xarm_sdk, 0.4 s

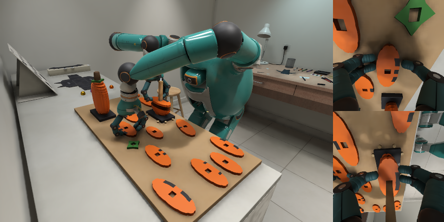R 400 15 888, 0 17 -99, -100 1 0, 40, tips 0 -29 130, 12 27 131, -12 29 131. L 579 80 821, 1 -13 -99, 100 1 1, 51, tips 0 35 132, 12 -33 132, -12 -33 133. Base. Camera 853 632 1206, -57 -69 -44, -77 63 1
right.set_servo_cartesian([399.6, 14.6, 888.2, 179.9, 9.7, -90.4])
right.set_gripper_position(269)
right.move_thumb(0.0, -29.1, 130.1)
right.move_index(11.5, 26.5, 130.6)
right.move_middle(-11.5, 29.3, 130.9)
left.set_servo_cartesian([579.5, 79.9, 820.8, 179.4, 7.3, 90.4])
left.set_gripper_position(343)
left.move_thumb(0.0, 34.6, 131.6)
left.move_index(11.5, -33.2, 132.3)
left.move_middle(-11.5, -33.4, 132.6)
base.move(0.0, 0.0, 0.0)

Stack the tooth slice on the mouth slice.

right.set_servo_cartesian([399.4, 14.5, 872.1, 180.1, 10.2, -90.4])
right.set_gripper_position(171)
right.move_thumb(0.0, -17.3, 124.9)
right.move_index(11.5, 18.6, 127.8)
right.move_middle(-11.5, 19.3, 127.8)
left.set_servo_cartesian([579.4, 80.0, 820.8, 179.4, 7.3, 90.4])
left.set_gripper_position(344)
left.move_thumb(0.0, 35.4, 131.8)
left.move_index(11.5, -33.5, 132.4)
left.move_middle(-11.5, -33.7, 132.7)
base.move(-0.2, -0.1, 0.0)
